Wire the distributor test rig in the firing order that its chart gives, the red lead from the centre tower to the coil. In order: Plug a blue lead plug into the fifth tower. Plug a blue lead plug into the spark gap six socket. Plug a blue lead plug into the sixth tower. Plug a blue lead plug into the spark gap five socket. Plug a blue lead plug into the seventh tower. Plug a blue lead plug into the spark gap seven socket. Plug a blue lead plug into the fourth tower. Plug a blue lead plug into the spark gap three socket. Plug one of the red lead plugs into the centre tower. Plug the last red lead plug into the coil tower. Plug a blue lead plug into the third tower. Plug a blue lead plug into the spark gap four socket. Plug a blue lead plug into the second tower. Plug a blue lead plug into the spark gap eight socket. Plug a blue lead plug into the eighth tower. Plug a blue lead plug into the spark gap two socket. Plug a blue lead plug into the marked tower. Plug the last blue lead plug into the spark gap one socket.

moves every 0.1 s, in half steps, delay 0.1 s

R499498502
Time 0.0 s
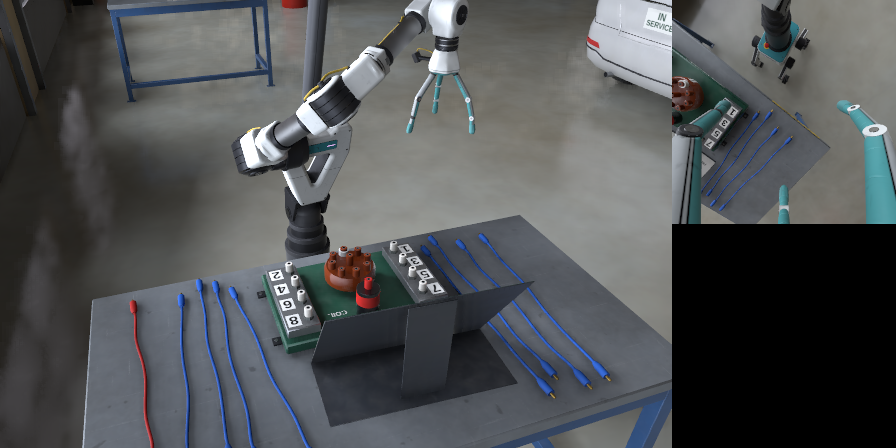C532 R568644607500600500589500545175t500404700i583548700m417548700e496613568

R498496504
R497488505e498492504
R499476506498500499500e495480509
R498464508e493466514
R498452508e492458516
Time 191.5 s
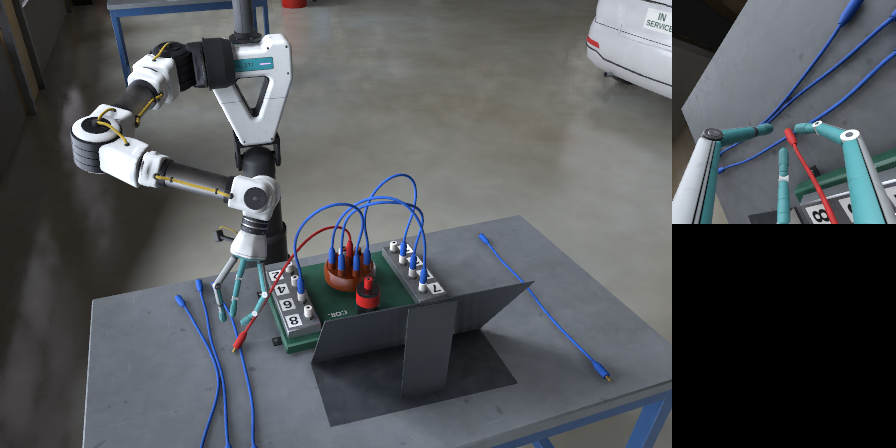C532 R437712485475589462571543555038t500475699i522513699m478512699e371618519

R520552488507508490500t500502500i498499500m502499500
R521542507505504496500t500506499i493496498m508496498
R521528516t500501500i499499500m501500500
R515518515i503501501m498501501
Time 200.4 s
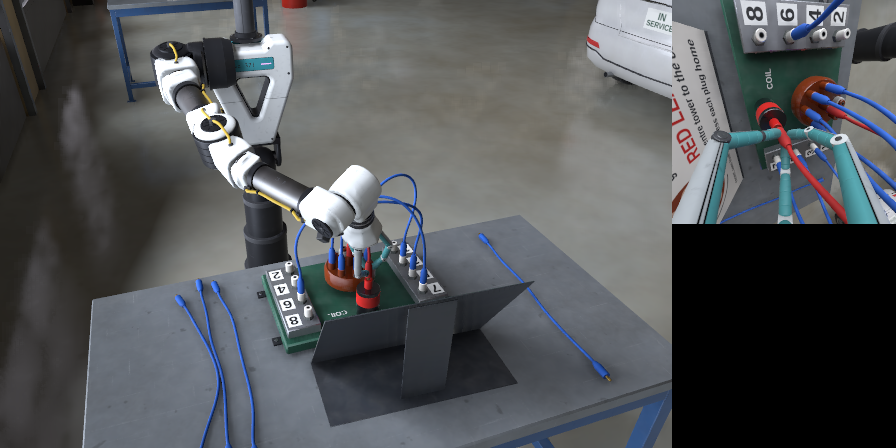C532 R514689501512591539530460586011t500489697i507507699m490509699e434620527

R501526503
R501526503
R501526503t500524491m535476480
R501524503
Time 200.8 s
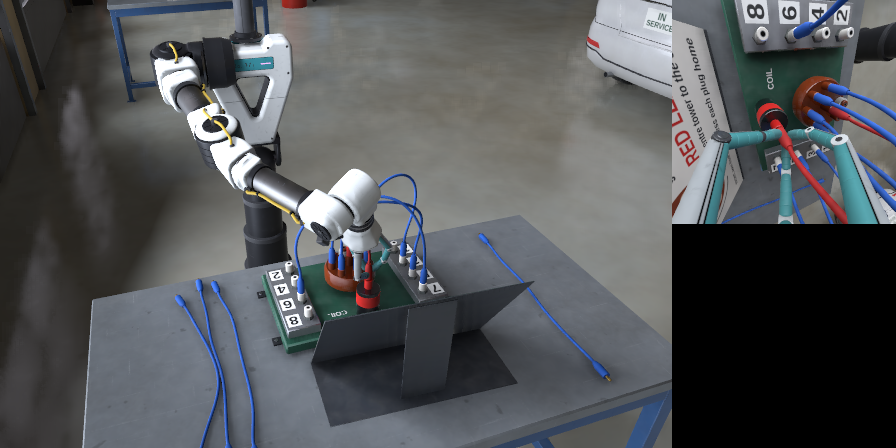C532 R514691501513591539530459586011t500490696i507508698m490510699e435621528

R501514503
R501506503
R500498504499500502500
R502492505
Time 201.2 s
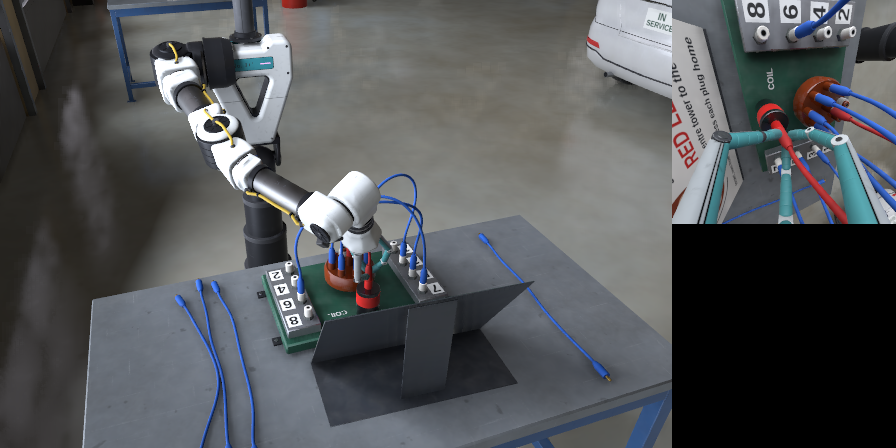C532 R514692501513591539530459586011t500490696i507508699m490510699e435621528

R500490504
Rm537475479
R500492504
hold
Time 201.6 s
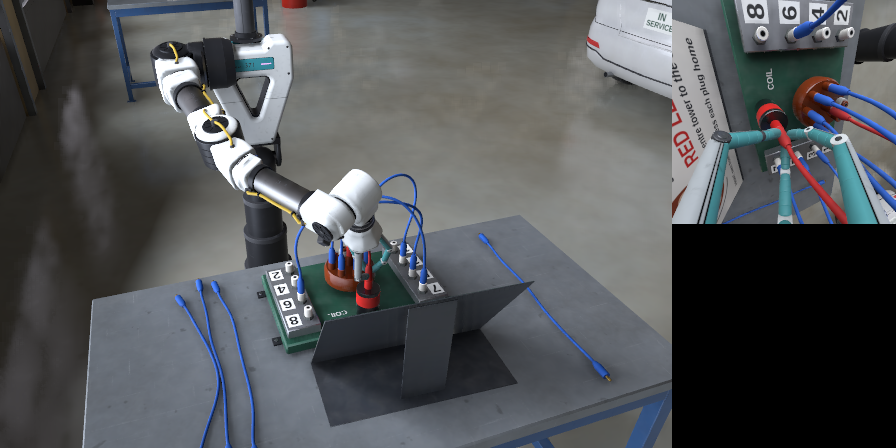C532 R514691501512592538530460586011t500488697i508507699m490508699e434621528

hold
R500502504
R500508504
R501514503
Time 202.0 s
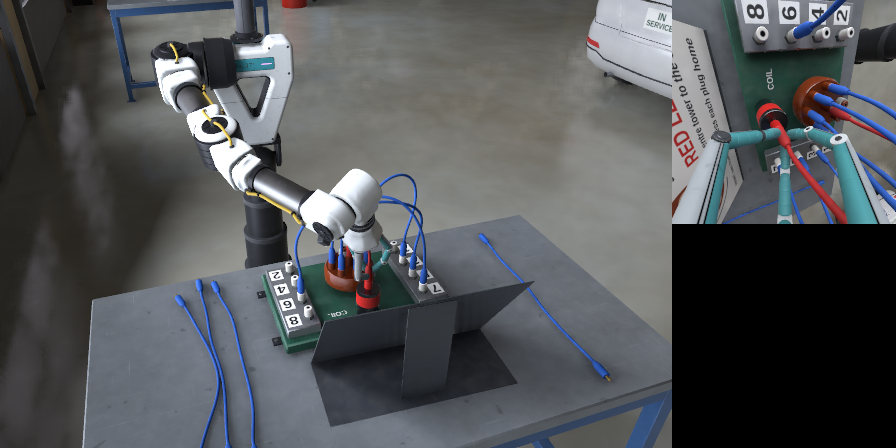C532 R514691501512592538530460586011t500488698i508507699m490508699e433621528

R501518503
R501514503
R500508504t500518493i473484486m528481485
R500502504t500506498i491494496m510493496
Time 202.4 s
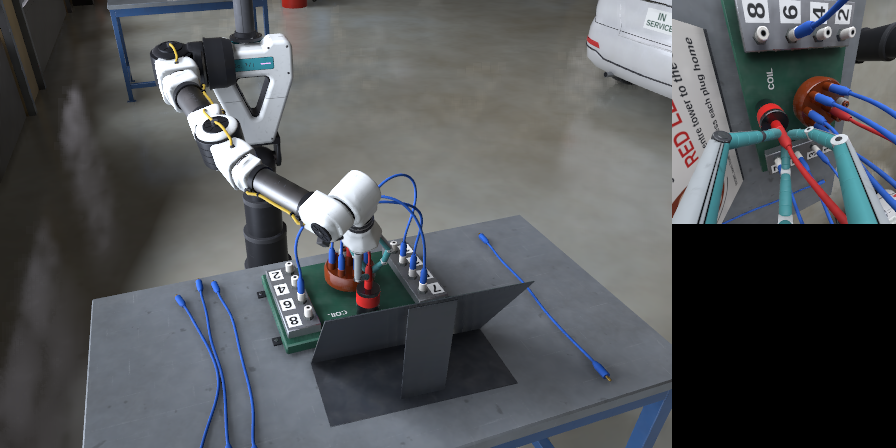C532 R514692501512591539530459586011t500489697i507508698m490509699e434621528

R500498504t500499500i501500500m499500500
R500496504t500498500
R500496504t500498500i501500500m499500500
R495488497t500498500i501501500m499500500
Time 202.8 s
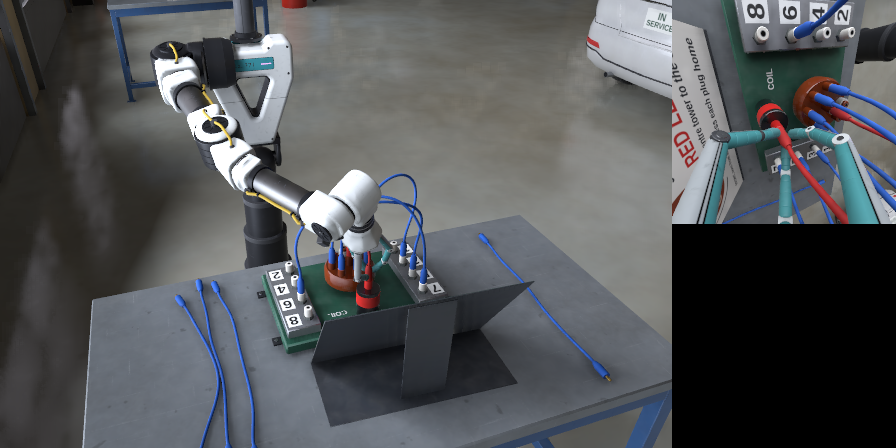C532 R514691501512591539530460586016t500486697i510508699m488510699e434621528

R486480488t500498500i502502500m498501500
R474468473i502501500
R457462461t500502500i500499500m501499499
R436468459t500503500i499499500m504498498
